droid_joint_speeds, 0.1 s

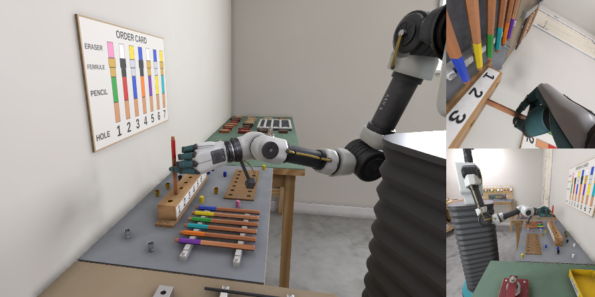R joints 5 13 101 20 -24 -86, 586 -324 1008, 83 -52 -21, 54 84 6, 0, tips 15 36 124, 16 57 126, 6 44 67, -10 41 59, -22 41 54. Torso joints 439. Base. Camera 612 414 1254, -20 -95 -26, -98 21 -1

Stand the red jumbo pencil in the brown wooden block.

[-0.03, -0.03, -0.15, 0.13, 0.16, -0.17, 1.00, 0.000, 0.000, 0.000, 0.000, 0.000, 0.000, 0.000, 0.000, 0.000, 0.000, 0.000, 0.000, 0.000, 0.000, 0.000, 0.000, 0.000, 0.000, 0.00]
